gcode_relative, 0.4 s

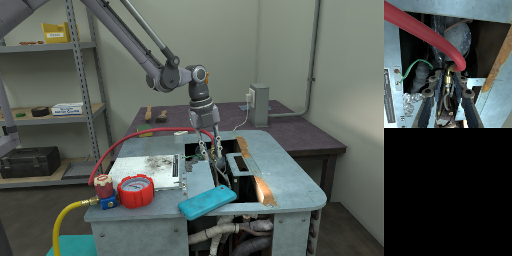R 491 299 6, 17 1 -98, 98 13 17, 24. Camera 418 -401 332, 2 94 -33, 100 -4 -5

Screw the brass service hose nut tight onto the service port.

G91 G1 X6.1 Y1.6 Z0.5 A-3.6 B25.7 C-0.9 S24.1
